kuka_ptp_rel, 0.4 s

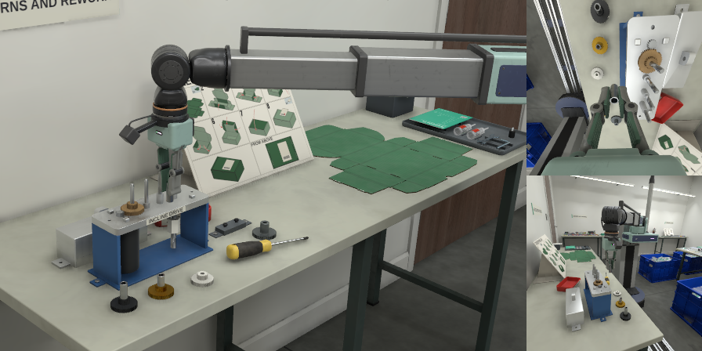R joints 39 91 213 213 0 -91 141, 736 -561 975, 0 0 -100, 0 -100 0, 13. Torso joints 704. Camera 1678 520 1581, -69 -62 -38, -68 73 5

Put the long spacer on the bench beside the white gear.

PTP_REL {A1 -1.28, A2 -4.94, A3 -19.2, A4 -19.2, A5 0.00, A6 4.94, A7 1.26}
GRIP(8.7)
